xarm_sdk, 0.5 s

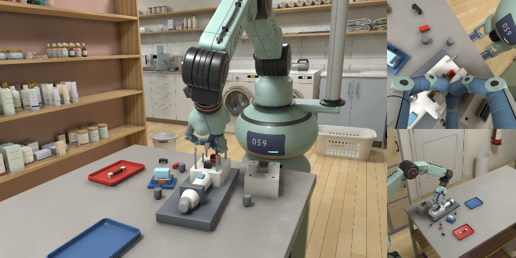R 471 -27 915, -58 -25 -78, -46 89 6, 4, tips 0 -12 133, 5 3 129, -10 6 133. Base. Camera 1119 284 1145, -84 -47 -26, -48 88 -3
arm.set_servo_cartesian([470.6, -27.1, 915.1, 175.8, -38.5, -150.1])
arm.set_gripper_position(23)
arm.move_thumb(0.0, -12.2, 132.8)
arm.move_index(5.1, 2.7, 128.7)
arm.move_middle(-10.1, 6.3, 132.9)
base.move(0.0, 0.0, 0.0)

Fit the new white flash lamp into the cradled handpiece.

arm.set_servo_cartesian([470.8, -26.9, 887.4, 175.6, -38.5, -150.1])
arm.set_gripper_position(0)
arm.move_thumb(0.0, -6.2, 127.8)
arm.move_index(8.9, 4.6, 132.4)
arm.move_middle(-5.1, -0.7, 126.9)
base.move(0.0, -0.2, 0.0)
